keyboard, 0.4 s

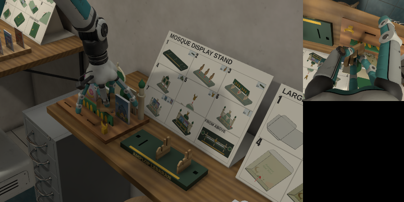R -115 704 1075, 14 99 2, -8 -1 100, 2, tips 0 -9 146, 90 -29 145, 6 7 147, -6 7 147, -90 -30 145. Base. Camera 811, 2 54 84, 100 -4 0

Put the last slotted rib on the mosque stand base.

> d73 f1 s54 q25 x2
